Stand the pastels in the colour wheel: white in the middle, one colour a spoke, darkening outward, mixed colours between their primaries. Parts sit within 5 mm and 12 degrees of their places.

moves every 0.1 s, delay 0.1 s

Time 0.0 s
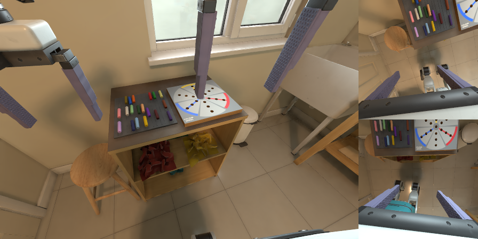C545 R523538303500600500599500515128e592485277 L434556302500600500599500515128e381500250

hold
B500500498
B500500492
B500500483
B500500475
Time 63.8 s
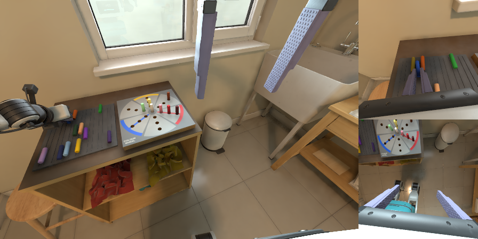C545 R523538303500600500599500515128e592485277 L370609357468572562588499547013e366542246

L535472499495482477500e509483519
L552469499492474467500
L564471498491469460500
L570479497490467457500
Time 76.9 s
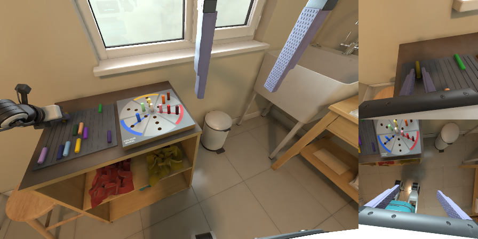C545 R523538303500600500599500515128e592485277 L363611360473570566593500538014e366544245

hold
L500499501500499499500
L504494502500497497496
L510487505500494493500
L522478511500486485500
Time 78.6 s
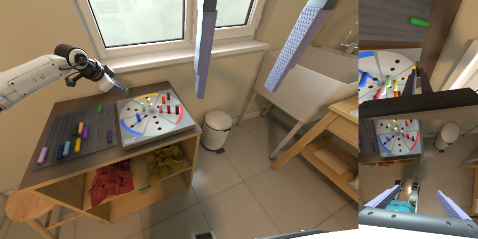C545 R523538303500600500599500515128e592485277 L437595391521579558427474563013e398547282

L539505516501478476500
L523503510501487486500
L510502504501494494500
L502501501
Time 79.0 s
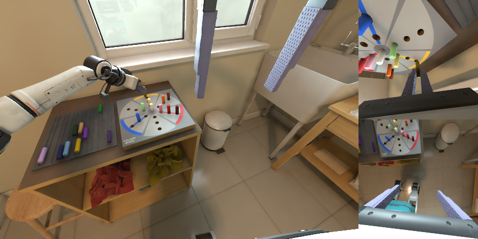C545 R523538303500600500599500515128e592485276 L452597397527571565408498540013e402551284

L500500500500500499500
hold
hold
L499502500
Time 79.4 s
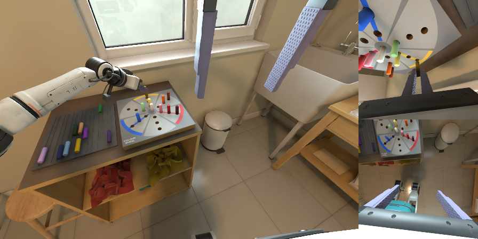C545 R523538303500600500599500515128e592485277 L452598397527570566408500538013e402552284

L498505499
L499509499
L500512500
L500511500
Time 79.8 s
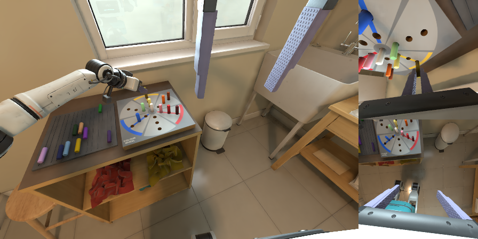C545 R523538303500600500599500515128e592485277 L452600397527570566408500538013e402553284

L500508500500500500511
L500504500
hold
hold
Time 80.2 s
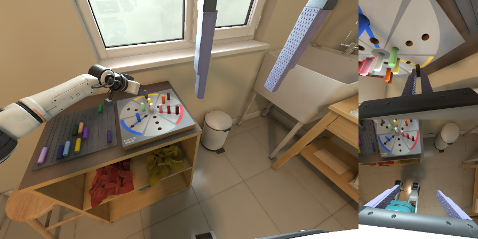C545 R523538303500600500599500515128e592485277 L452603397527571566408500538017e403554284

L499499499500500501500
L496496493500502503500
L491491485500506507500e484489493
L481484472500514515500
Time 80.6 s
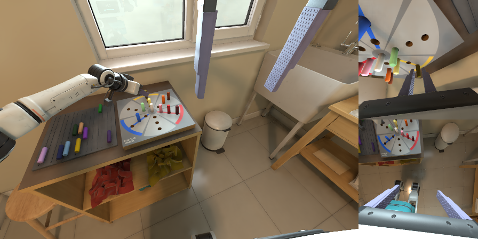C545 R523538303500600500599500515128e592485276 L451603395526571565408498539024e401554283

L472480460500522524500
L465484451500529531500
L462490448499534536500
L462494448499536538500
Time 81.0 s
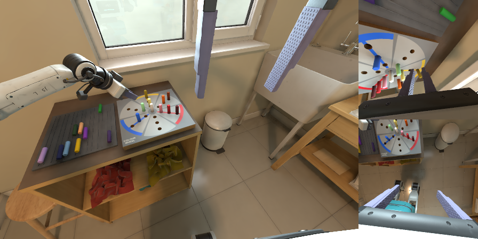C545 R523538303500600500599500515128e592485277 L440595379520578559430469564024e388545275

L462497449499536539500
L462498449499536539500
L463498449499536539500
L464500449499535540500
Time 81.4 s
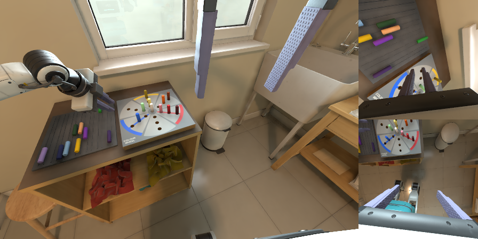C545 R523538303500600500599500515128e592485277 L423593357501585553499447585024e375538262

L466504450499535540500e480494463
L468511451499535538500e482499459
L470516454499533536500
L475518461499528531500
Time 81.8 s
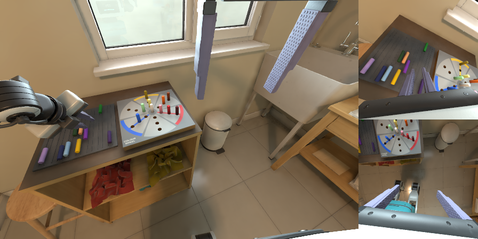C545 R523539303500600500599500515128e592485277 L408596335481579558568468566024e366536244

L482518469499522524500
L490515482499513515500
L495510492500505507500
L498505498
